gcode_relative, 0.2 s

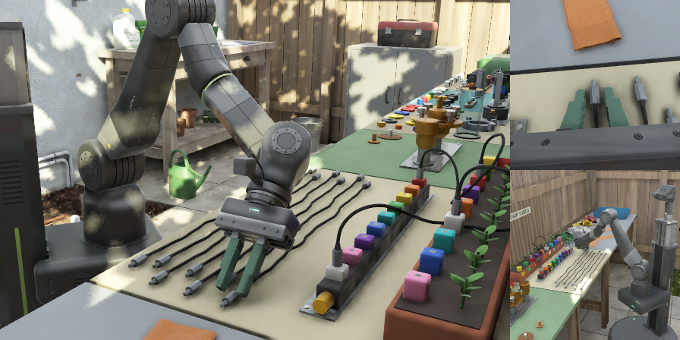R 125 -623 24, -56 -43 -71, -62 79 0, 24. Base. Camera -136 -1300 405, 38 88 -28, 92 -39 1

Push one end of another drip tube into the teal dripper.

G91 G1 X-1.6 Y-1.7 Z-5.2
